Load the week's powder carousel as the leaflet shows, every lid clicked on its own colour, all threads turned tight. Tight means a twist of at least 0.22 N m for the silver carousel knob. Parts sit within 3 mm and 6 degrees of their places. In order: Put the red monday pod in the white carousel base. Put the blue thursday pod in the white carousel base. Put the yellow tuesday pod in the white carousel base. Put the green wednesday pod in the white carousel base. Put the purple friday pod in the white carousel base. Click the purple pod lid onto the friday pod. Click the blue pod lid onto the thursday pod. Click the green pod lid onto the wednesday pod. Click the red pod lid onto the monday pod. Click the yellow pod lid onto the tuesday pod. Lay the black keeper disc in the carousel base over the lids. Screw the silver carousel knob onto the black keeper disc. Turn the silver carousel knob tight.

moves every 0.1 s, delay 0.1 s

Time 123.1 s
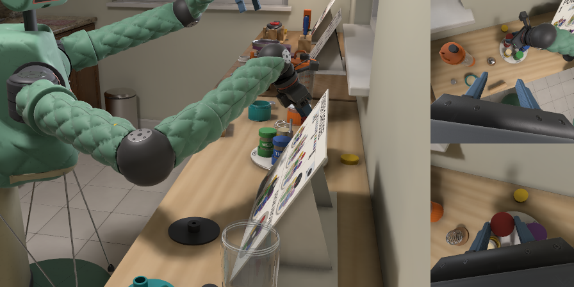C522 R567620595553583518531500405050e462602488 L524548639531591473435500424061e466561754

R498502501
R498507502
R499511502
R499512501
R499511501
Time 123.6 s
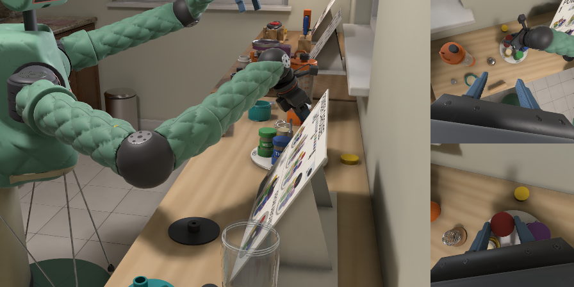C522 R567624596553583518531500405050e462603488 L524548639531591473435500424061e466561754

R499509501
hold
hold
R499501500
hold
hold
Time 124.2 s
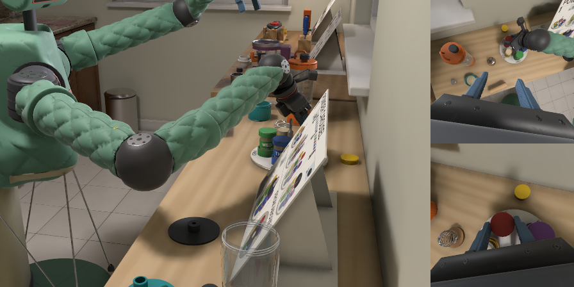C522 R567627596553583518531500405050e462604488 L524548639531591473435500424061e466561754

R499504501
R499507501
R499509501
R499511500
hold
R500509501
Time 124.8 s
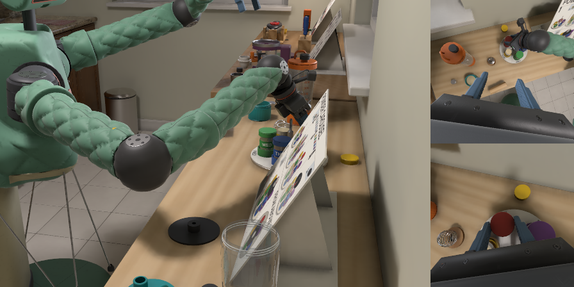C522 R566627596554582518531500405050e461605487 L524548639531591473435500424061e466562754

R500506501
R499504501
R499503501
hold
hold
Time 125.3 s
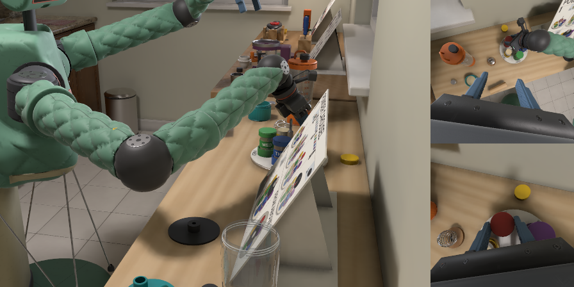C522 R567627596554583518531500405050e462605488 L525549638531591473435500424061e466562753

R499503500499500501514
hold
hold
R499501501
hold
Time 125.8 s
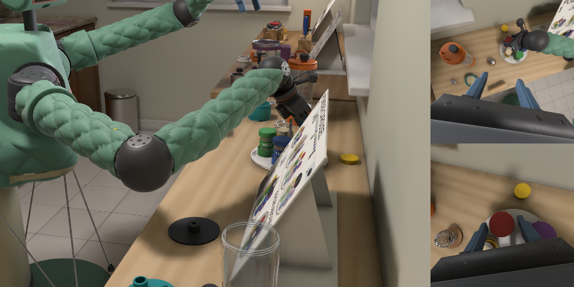C522 R567628595553583517531500405064e462605488 L525548639531591473435500424061e466562754

hold
hold
hold
hold
R500489500
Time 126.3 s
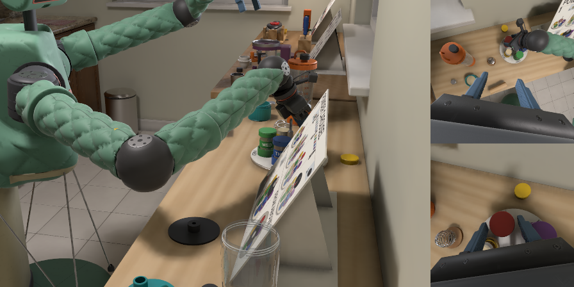C522 R567628596553583517531500405064e462605488 L524548639531591473435500424061e466561754

R502480499
R508476497500503500500
R514481495500506502509e514493513
R523490492500511503500e518494517
R531499488500514503500
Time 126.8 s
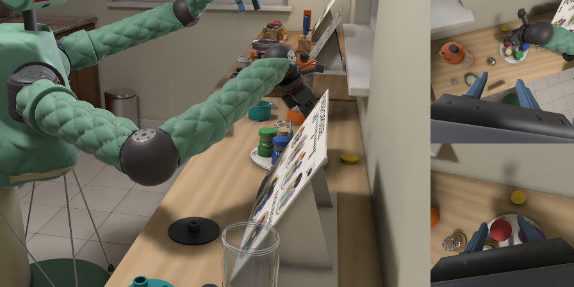C522 R571620594552584514526500403069e464602490 L524548639531591473435500424061e466561754

R535510485499516504500
R537515484499516504500
R536519486499513503500
R532519488499509501500
R521516492
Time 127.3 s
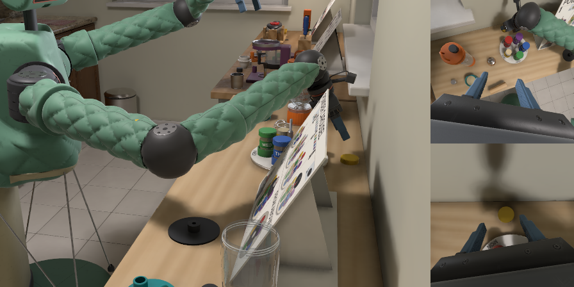C522 R590628587548588501501500400073e473603499 L525548638531591473435500424061e466561754

R511513495
R503508499
R500505500
R499503501
hold
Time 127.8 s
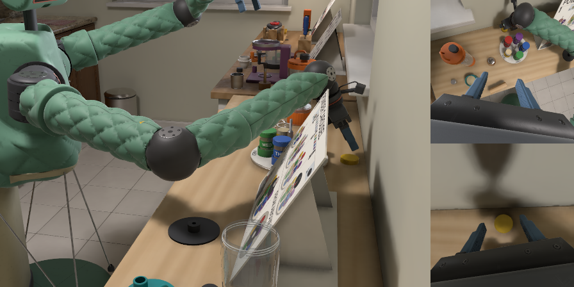C522 R595634585548587499499500400073e475605502 L524548639531591473435500424061e466561754

hold
hold
R499507501
R499515501
R499521502501500500500
R499518502
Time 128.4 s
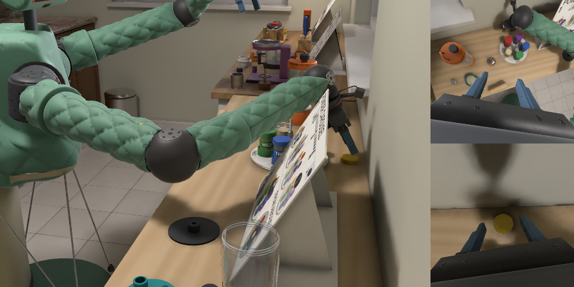C522 R595639585549587499499500400073e475608501 L524548639531591473435500424061e466561754

R498515501e503506504
R498510501500500500460
R499504501500500500460
R499502501500500500460
R499500501500500500490
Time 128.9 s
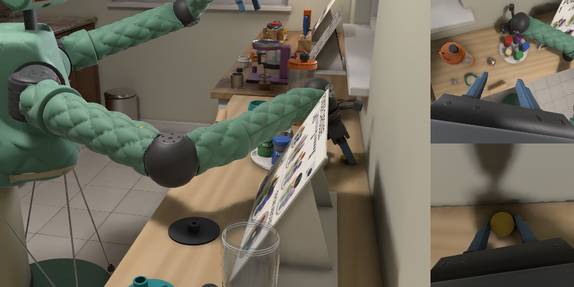C522 R595645585548588500499501400050e474609501 L524548639531591473435500424061e466561754

R499500501500500500490
R499500501500500500490
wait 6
R499491501
R498480502
R494463503500498500500
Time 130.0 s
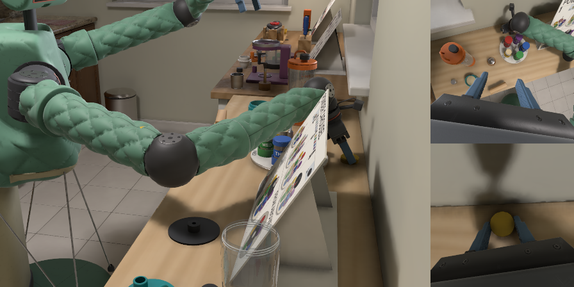C522 R595642585548588500499501400050e474608501 L525549638531591473435500424061e466561754

R487452506499496500500
R477450510500494500500
R468455515500493500500
R461466517500493500500e495489493
R455471519500493500500
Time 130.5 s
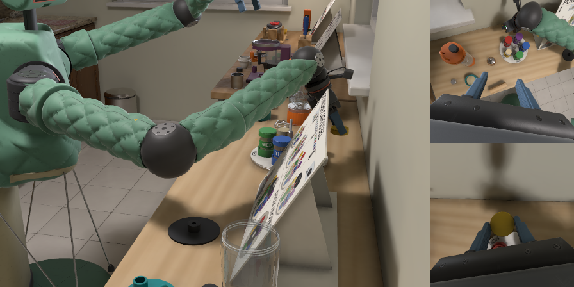C522 R583621590549587505509500400050e472601498 L524548639531591473435500424061e466561754

R453475521500493500500
R451475521500493501500
R453477521500493501500
R453480521501493501500
R461491517500495501500
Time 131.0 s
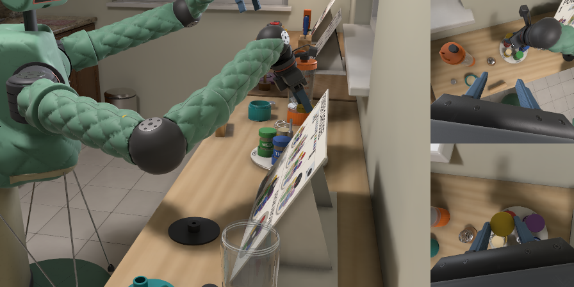C522 R561610599548587510520500402050e468598494 L524548639531591473435500424061e466561754

R469501513
R480513509500499500500
R488521506e498508498
R494522503e498508498
R497514502
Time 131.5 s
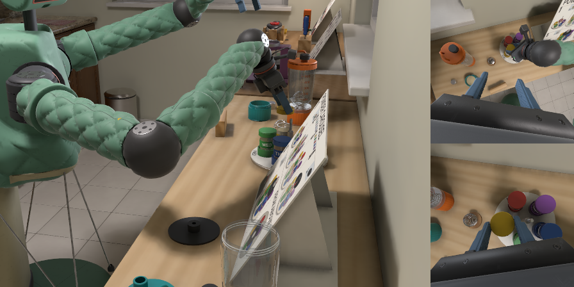C522 R550615604547587512523501403050e465599491 L525548638531591473435500424061e466561754

R498510501
R499505501
R499502500
R499500500
hold
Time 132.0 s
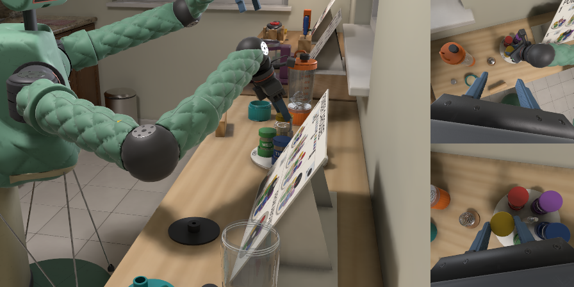C522 R549620604547587512523501403050e465600490 L524548639531591473435500424061e466561754

hold
R499502501
R499507501
R499511501
R500512501
R499511501
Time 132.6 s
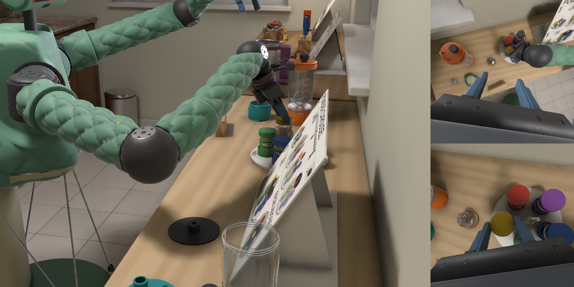C522 R550623604547587512523501403050e464602490 L524548639531591473435500424061e466561754

R499510501
R499505501500500500500
hold
R499501501
hold
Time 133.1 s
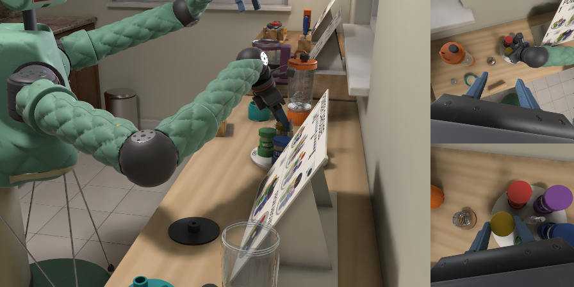C522 R550627604547587512523501403050e464603490 L524548639531591473435500424061e466561754

R499502501
R499504501
R499507501
R499509501
R499511501
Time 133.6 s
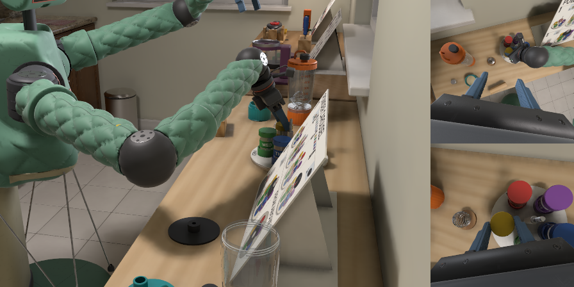C522 R550627604548587512523501403050e464603489 L524548639531591473435500424061e466561754

hold
R499509501
R499506501
R499504501
hold
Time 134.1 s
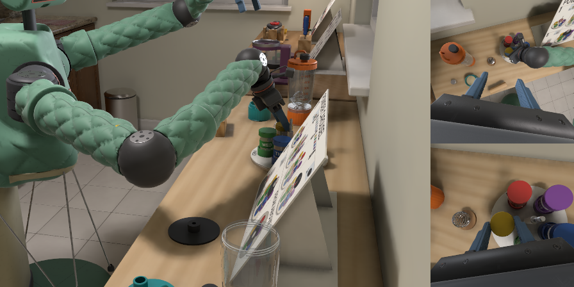C522 R550627604548587512523501403050e464604489 L525549639531591473435500424061e466562754

hold
hold
R499503501500500501514
hold
hold
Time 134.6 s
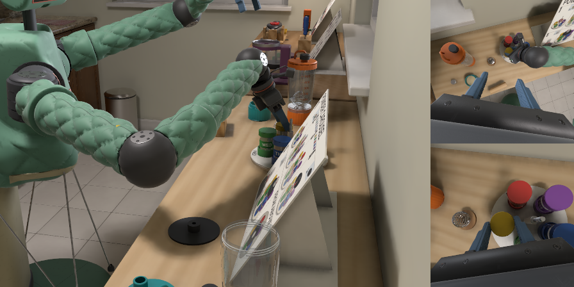C522 R550627604548587512523501403055e463604489 L524548639531591473435500424061e466561754

hold
hold
hold
hold
hold
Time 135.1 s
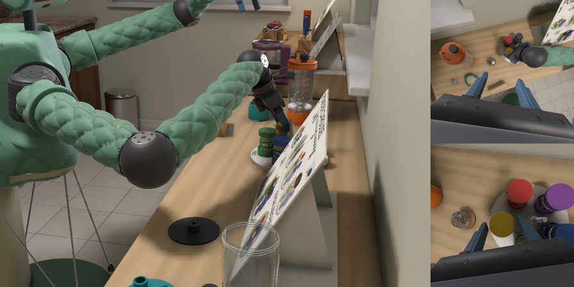C522 R550628604547587512523501403064e464604489 L524548639531591473435500424061e466561754

R499499501
hold
hold
R498488501
R498477500500500500486
R496466495500502500500e502488501
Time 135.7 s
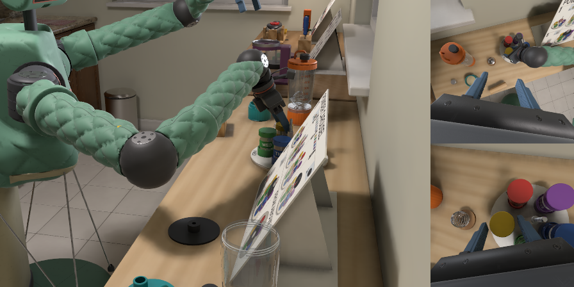C522 R550627604547587512523501403064e464603490 L525548638531591473435500424061e466561754

R492461487500504501500
R486467477500505501500
R481479468499505501500
R476491458499507501500
R473499452500508501500
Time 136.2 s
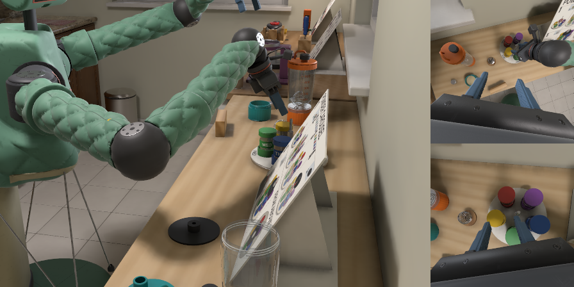C522 R545612595547588509517501402050e459598485 L524548639531591473435500424061e466561754

R471504449500509502500
R471505449500509502500
R471505450500509502500
R472504450500509502500
R472504449500509502500
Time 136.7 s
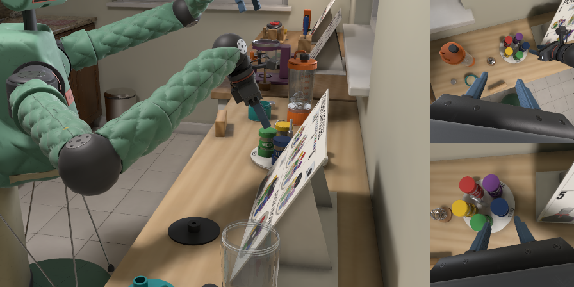C522 R532614569546589503502502400050e436598469 L524548639531591473435500424061e466561754

R471505449500510502500
R471505450499510502500
R471504450499510502500
R471504449500510501500
R471504449500509501500
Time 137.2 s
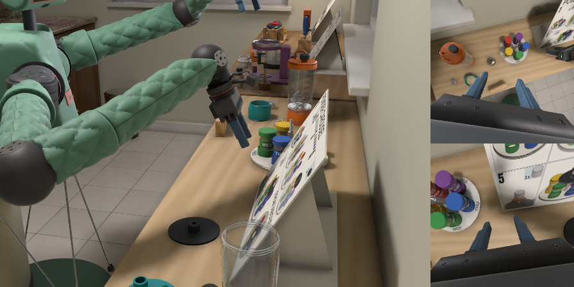C522 R518617543542590495485501401050e409597458 L524548638531591473435500424061e466562754

R471505449500509502500e450499490
R471504449500509502500e451501493
R472504450500509501500e453500496
R471505450499508501500e453498498
R471505451499507502500e454498499
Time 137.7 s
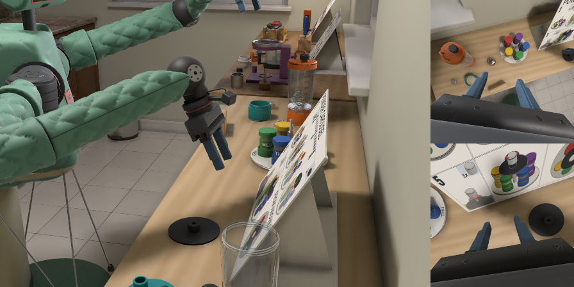C522 R504620516539591489469501405050e380596453 L524548638531591473435500424061e466562754

R471505450500507501500e454500501
R474509454500506501500
R478513463
R485517475
R492515489500501500500
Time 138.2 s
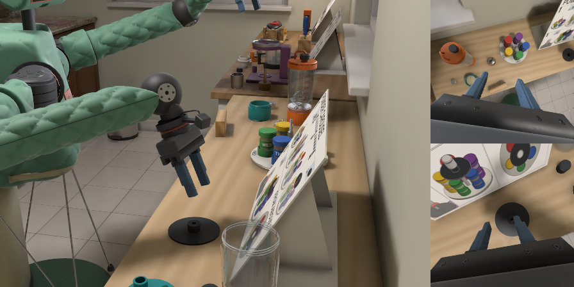C522 R490627490536592484460500409050e353595454 L524548638531591473435500424061e466562754

R497512497
R499507500
R499503501
R499501501
hold
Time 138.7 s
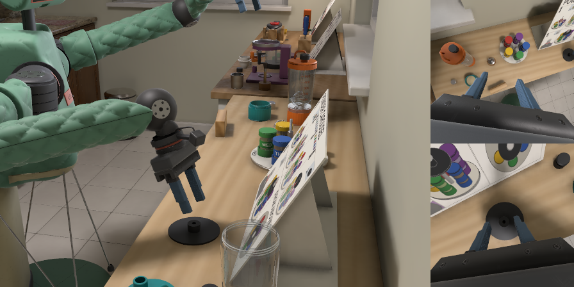C522 R489632488536592484459500409050e352595454 L525548639531591473435500424061e466562754

hold
hold
R499507501
R499516501
R498522501499499500500e504500500
R499520500e502502499
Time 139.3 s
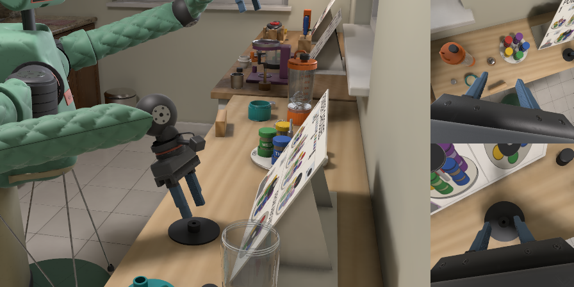C522 R489637488536592484459500409050e351594454 L524548639531591473435500424061e466562754

R498517500
R499510500500500500460
R499506501500500500460
R499503501500500499460
R499500501500500499460
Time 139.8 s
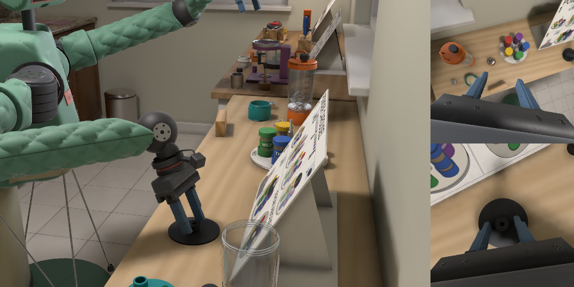C522 R489644488536592484459500409035e350595454 L524548639531591473435500424061e466562754

R499499501500500500474
hold
hold
hold
hold
R502491505
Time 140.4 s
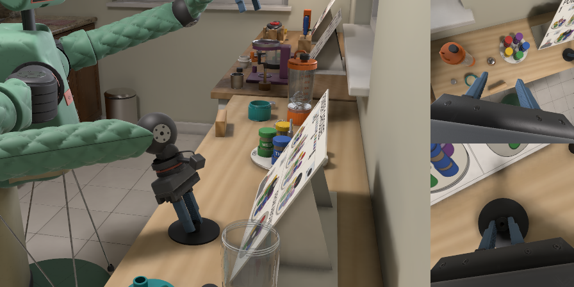C522 R489644488536592484459500409026e351594454 L524548639531591473435500424061e466562754

R506483512
R514475524500499500500
R521472535500497500500e543505495
R526472542500495500500e553507496
R528473546500494500500
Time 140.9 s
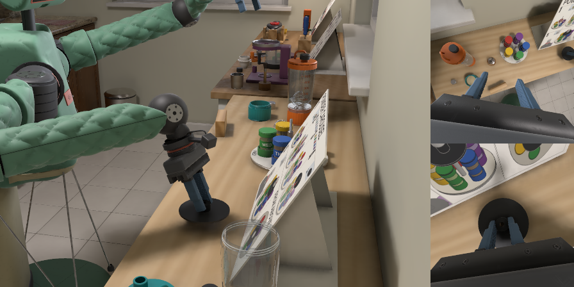C522 R496635499536592485462500408026e360595453 L525548639531591473435500424061e466562754

R529474547500494500500
R529475547500494500500
R528476546500494499500
R529476547500493499500
R528478546500493500500
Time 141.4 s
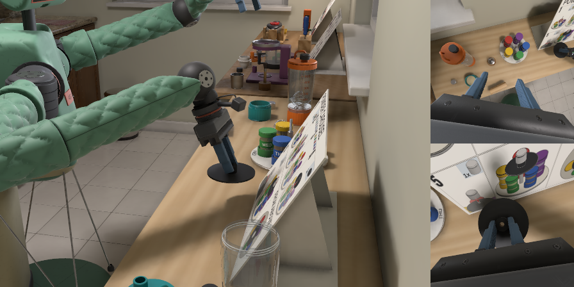C522 R512622525538592489473500404026e394597454 L525548639531591473435500424061e466562754

R528478547500492500500
R529477547500493499500
R529477548500493499500
R529478547500493500500
R528479547500493500500e557497525
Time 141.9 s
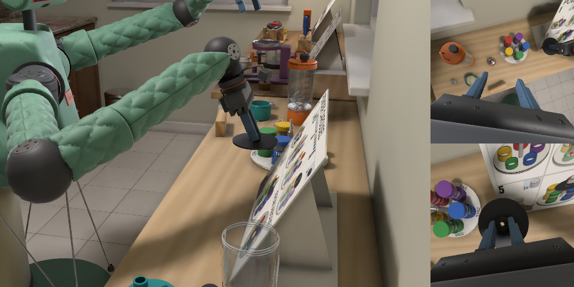C522 R527612549539592494486500401026e424597464 L525548639531591473435500424061e466562754

R529479547500493499500e555495527
R529479548500493499500e553493529
R529481548500494499500e553497532
R529484548500495500500e552496535
R528489547500495500500
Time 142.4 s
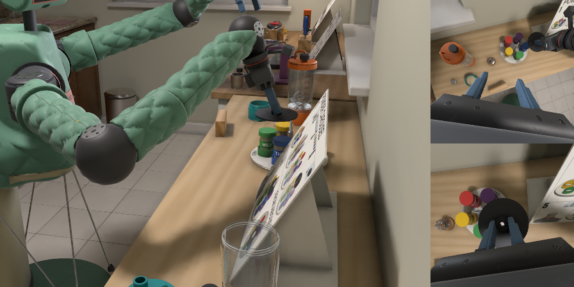C522 R541603571539592498496500400026e446595475 L525548639531591473435500424061e466562754

R526494543500496499500
R520503534
R512510522
R505514510
R501513504
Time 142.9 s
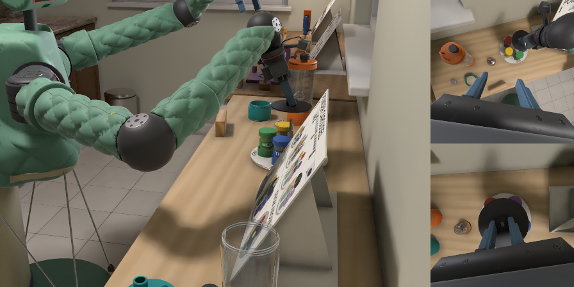C522 R552605588539592500500500400026e463594489 L525548639531591473435500424061e466561754

R499510501
R499506501
R499502501
R498500501
R498499501
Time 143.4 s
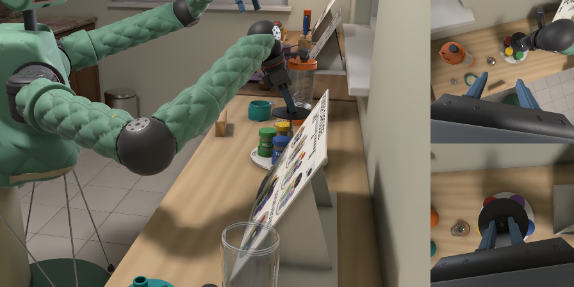C522 R552610588540592500501500400026e463596489 L524548639531591473435500424061e466561754

hold
hold
hold
R499503501
R499509500500499500500
R499514500
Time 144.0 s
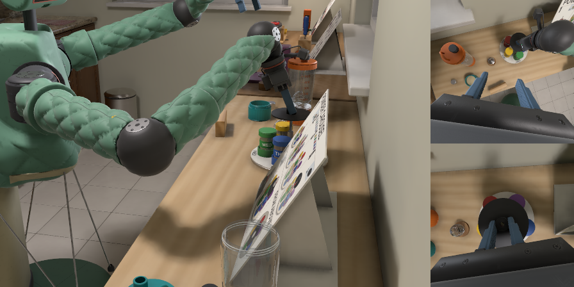C522 R552611588540592500501500400026e463596489 L524548639531591473435500424061e466561754

R499515500
R498516501
R498516501
R498514501e501504500
R499511500
